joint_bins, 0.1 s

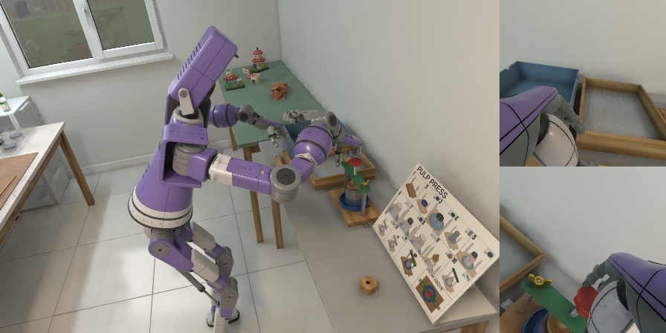R joints 94 30 -62 88 48 -79 41, 626 -95 228, 0 0 -100, 99 15 0, 49, tips 15 6 125, 19 97 125, 6 44 74, -10 41 66. L joints 4 60 10 122 57 -44 58, 454 285 142, 22 -60 -77, -94 -34 0, 27, tips 15 -18 124, 15 -76 126, 6 -43 74, -10 -40 66. Torso joints 457. Base. Camera 158 -1216 998, 7 84 -54, 98 -16 -12

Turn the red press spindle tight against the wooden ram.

127 132 130 129 132 130 122 127 128 128 128 127 126 129 128 128 128 128 128 128 128 128 128 128 128 128 128 70 128 128 128 128 128 128 128 128 128 128 128 128 128 128 128 128
